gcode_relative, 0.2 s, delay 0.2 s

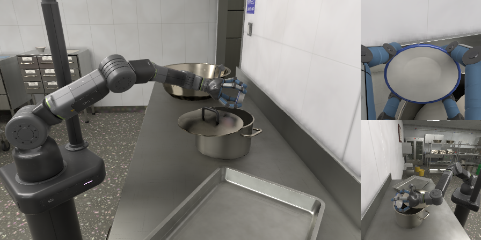R 344 742 212, 84 49 -23, 22 -69 -69, 75, tips 0 -47 146, 39 0 146, 0 44 146, -40 0 146. Camera 902 -204 557, -64 66 -39, 72 70 -1

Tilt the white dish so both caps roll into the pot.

G91 G1 X0.0 Y0.0 Z0.0 A0.0 B0.0 C0.0 S60.4
